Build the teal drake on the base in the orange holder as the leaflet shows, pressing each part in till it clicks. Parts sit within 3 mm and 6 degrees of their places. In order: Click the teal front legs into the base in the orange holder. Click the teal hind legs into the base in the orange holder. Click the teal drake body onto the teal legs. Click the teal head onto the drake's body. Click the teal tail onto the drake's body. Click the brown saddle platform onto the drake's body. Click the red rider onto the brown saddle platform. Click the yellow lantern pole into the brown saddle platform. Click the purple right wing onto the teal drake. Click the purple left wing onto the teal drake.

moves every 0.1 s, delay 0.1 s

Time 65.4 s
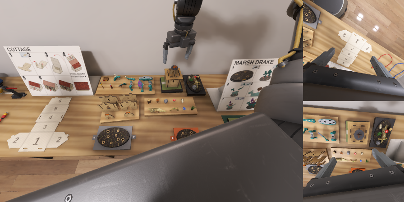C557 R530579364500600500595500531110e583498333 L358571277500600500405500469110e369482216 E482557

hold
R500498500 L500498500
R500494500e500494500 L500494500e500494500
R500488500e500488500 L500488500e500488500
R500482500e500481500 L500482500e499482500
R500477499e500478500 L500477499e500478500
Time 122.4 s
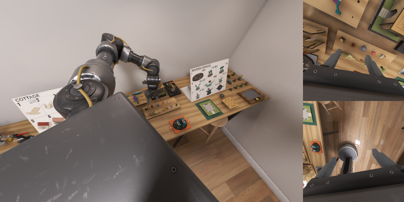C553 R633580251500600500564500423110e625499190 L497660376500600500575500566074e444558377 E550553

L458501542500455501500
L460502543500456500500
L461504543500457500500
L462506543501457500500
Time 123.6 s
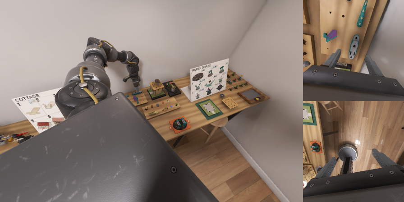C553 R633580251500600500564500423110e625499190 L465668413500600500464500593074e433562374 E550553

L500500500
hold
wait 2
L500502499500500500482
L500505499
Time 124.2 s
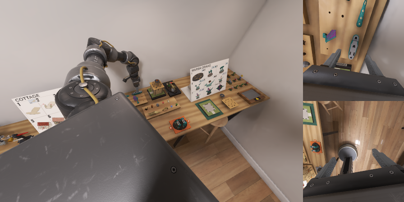C553 R633580251500600500564500423110e625499190 L465668413500600500464500593074e433562374 E550553

L501510500
L501516501
L501522500500501500500e513510503
L501525500
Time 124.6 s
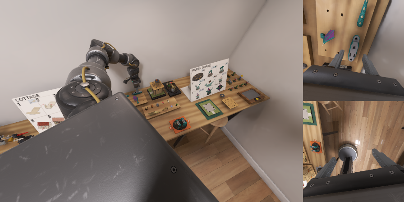C553 R633580251500600500564500423110e625499190 L465675413500600500464500593056e437566374 E550553

L501523500
L501519500
L500513500
L500507500
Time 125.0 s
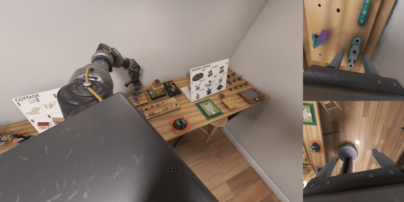C553 R633580251500600500564500423110e624499190 L465683413500600500465500594056e441570374 E550553

L500502500
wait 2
L500500500500500500460
L500500500500500500460
L500500499500500500460
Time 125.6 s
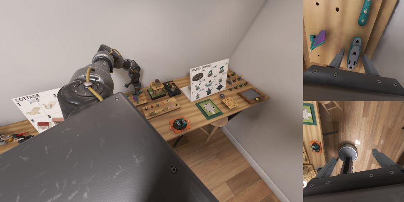C553 R633580251500600500564500423110e625499190 L465683413500600500465500593056e441571374 E550553

L500500499500500500460
L500500500500500500464
hold
hold
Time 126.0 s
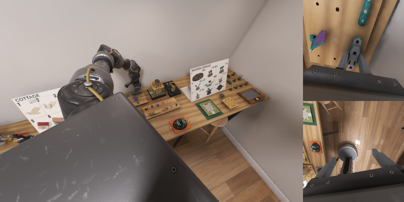C553 R633580251500600500564500423110e625499190 L465683413500600500465500594029e441571375 E550553

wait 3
L500497500
L500493500
L501484499
L503475497500502500500
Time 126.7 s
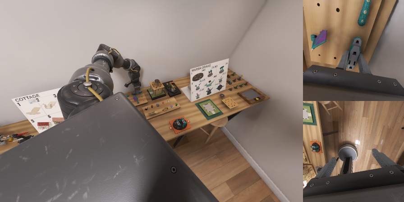C553 R633580251500600500564500423110e625499190 L465681413500600500465500594029e440569374 E550553

L507464493500507500500
L514458487500513500500
L523459479500522500500
L532465472499530501500
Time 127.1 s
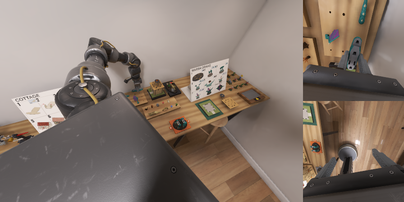C553 R633580251500600500564500423110e625499190 L469667410500600501476499597029e435562374 E550553

L539474466499538501500e507486503
L544482463499543500500e515489505
L545490461499546500500e523493507
L545495461499546500500
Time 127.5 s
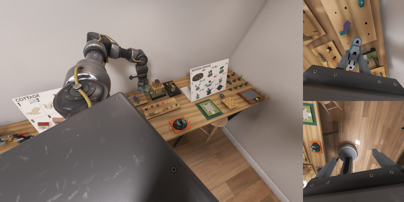C553 R633580251500600500564500423110e625499190 L487658394500600500537500593029e438556376 E550553

L545498460500546500500
L545499460500546500500
L545499460500546500500
L545499461499546500500e547497504
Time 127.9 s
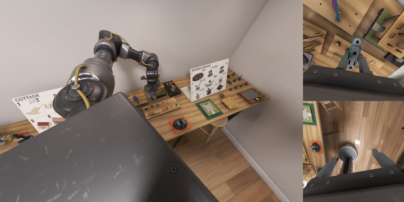C553 R633580251500600500564500423110e625499190 L505657378500600500585500552029e453556378 E550553

L545499460499546500500
L545499461500546500500
L545499460500546499500
L545499461500545499500
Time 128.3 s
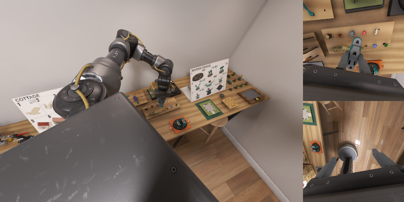C553 R633580251500600500564500423110e624499190 L523657363500600500600500490029e473556378 E550553

L545500461500546500500
L545502461500546500500e558499485
L544506461500545500500e558500481
L542511463500541500500
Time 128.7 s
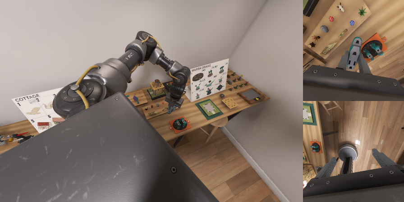C553 R633580251500600500564500423110e625499190 L539657349500600500579500438029e491556374 E550553

L537517467500536500500
L531522473500529500500
L522525481500520500500
L514525488500512500500
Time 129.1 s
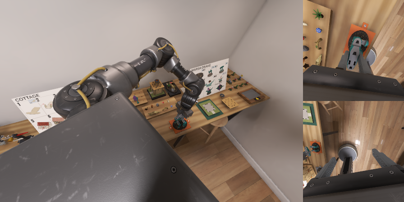C553 R633580251500600500564500423110e624499190 L554665336499600500540501408029e513562364 E550553

L506520494500505499500
L502513498
L500507499
L500503499
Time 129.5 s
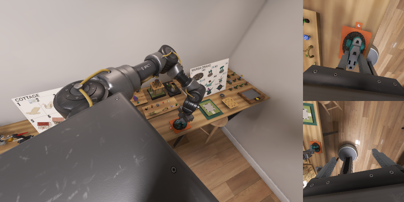C553 R633580251500600500564500423110e624499190 L555672334500600500536501407029e515566361 E550553

L500502500
hold
hold
hold
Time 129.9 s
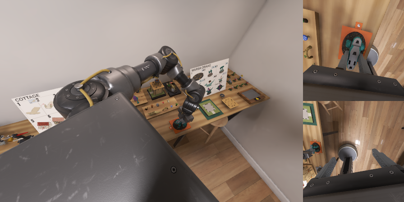C553 R633580251500600500564500423110e624499190 L556672334500600500536501407029e515567361 E550553

L500501500
L500502500500500501500
L500503500
L500504500
L500505500
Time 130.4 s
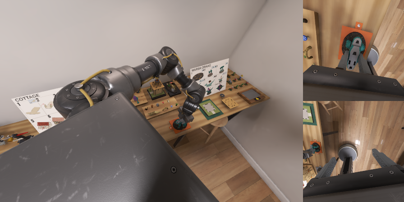C553 R633580251500600500564500423110e624499190 L556673334499600501536501407029e516568361 E550553

L500507500
L500508500
L499509500
L499512500
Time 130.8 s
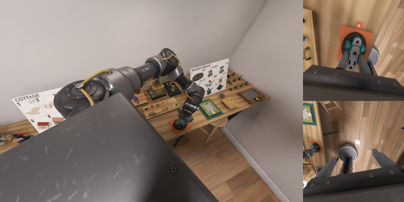C553 R633580251500600500564500423110e625499190 L556675334499600500536501407029e516569360 E550553

L499514500
L500514500
hold
L500510500
